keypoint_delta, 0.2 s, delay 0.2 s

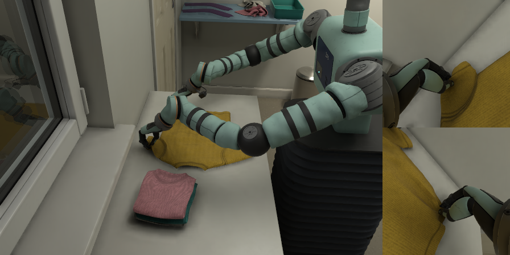R -45 728 1142, -3 100 1, -100 -3 8, 0, tips 15 35 103, 18 47 105, 8 46 105. L -141 727 913, -3 100 0, 100 3 -8, 0, tips 16 -37 102, 19 -48 106, 6 -41 103. Base. Camera 1542, 1 58 82, 100 -1 0

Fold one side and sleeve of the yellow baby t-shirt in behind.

R504490501490500500490498500t504532480i497474486m497488494 L510476502489500500490498500t502468480i497528485m498507496 B500500500
